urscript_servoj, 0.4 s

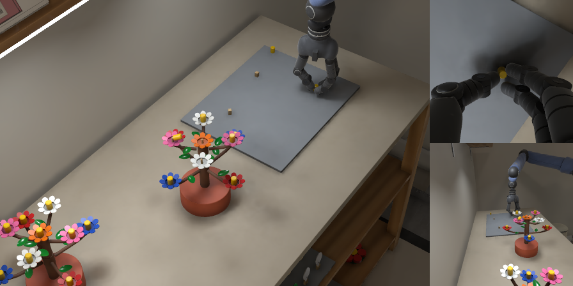R joints 120 58 -130 118 -71 8 -39, 641 -406 38, -2 0 -100, -100 -8 2, 4, tips 0 -13 177, 15 15 179, -15 10 177. Torso joints 551. Base. Camera 306 1153 1390, 27 -65 -71, -93 -36 -3
servoj([2.0944, 1.0066, -2.2738, 2.0545, -1.2386, 0.1413, -0.6791])
rq_move(249)
set_thumb([0.000, -0.013, 0.177])
set_index([0.015, 0.015, 0.179])
set_middle([-0.015, 0.010, 0.177])
set_torso([0.551])
set_base([0.000, 0.000, 0.0000])

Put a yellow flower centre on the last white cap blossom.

servoj([2.1198, 1.0117, -2.2588, 2.0615, -1.2673, 0.1654, -0.6771])
rq_move(255)
set_thumb([0.000, -0.010, 0.175])
set_index([0.015, 0.011, 0.178])
set_middle([-0.015, 0.011, 0.177])
set_base([0.000, 0.000, -0.0001])
